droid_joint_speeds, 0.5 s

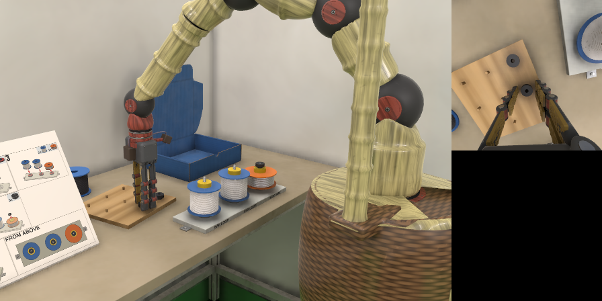R joints -25 34 32 75 0 38 -64, 615 268 37, 0 0 -100, -100 2 0, 40. Torso joints 247. Base. Camera -512 947 596, 72 -63 -30, -66 -76 1

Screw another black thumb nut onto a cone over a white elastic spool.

[0.00, 0.00, 0.00, 0.00, 0.00, 0.00, 0.00, 0.88, 0.000, 0.000, 0.000, 0.000]
